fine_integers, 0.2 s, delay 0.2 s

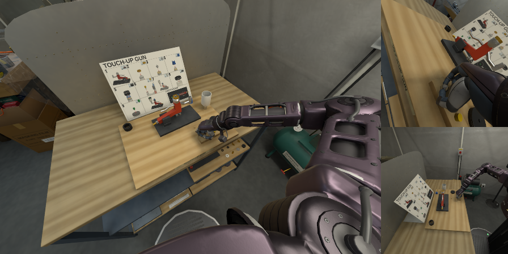R 435 -195 884, 0 0 -100, 73 69 0, 5, tips 15 26 90, 15 50 91, 5 37 56, -8 34 50, -18 33 45. Base. Camera 124 -26 1382, 61 -20 -77, -31 -95 0
43532,-19477,88392,-12401,-28852,24,483,1469,2608,8999,1544,5021,9142,539,3681,5573,-791,3361,5017,-1757,3308,4543,0,0,0

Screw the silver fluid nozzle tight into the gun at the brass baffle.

43495,-19545,89443,-12403,-28854,22,0,1548,2956,8809,1619,4536,8922,539,3680,5429,-791,3461,4817,-1757,3408,4343,15,-7,-3
